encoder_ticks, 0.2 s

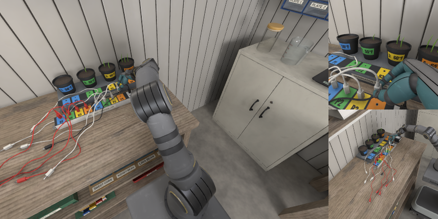R joints -11 38 -35 82 83 60 -42, 618 27 87, 0 67 -74, 100 1 0, 0, tips 13 31 104, 13 50 105, 6 38 53. Torso joints 481. Base. Head -30 49. Camera 7 119 571, 57 -34 -75, -51 -86 0
1921,2480,1645,2985,2989,2736,1573,0,13,31,104,13,50,105,6,38,53,481,0,0,2048,1701,2602

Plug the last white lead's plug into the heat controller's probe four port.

1924,2482,1651,2991,2999,2736,1564,0,16,50,96,17,30,96,6,38,53,481,0,0,2048,1702,2602
